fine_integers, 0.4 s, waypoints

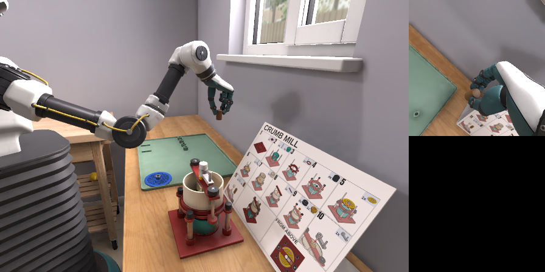R 556 -499 289, 0 0 -100, 94 -34 0, 15, tips 15 32 124, 24 62 126, 6 62 125, -10 42 56, -22 42 51. Base. Camera -73 -969 490, 71 61 -36, 65 -76 1
55575,-49856,28923,-25703,-18023,-44,1473,1488,3232,12419,2376,6173,12554,599,6236,12496,-986,4236,5612,-2186,4199,5058,0,0,0

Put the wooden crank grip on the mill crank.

55565,-49813,28947,-25714,-18027,-28,2,1492,4130,12122,2291,5688,12367,593,5768,12284,-987,4318,5524,-2122,4120,5085,-3041,-656,-2178
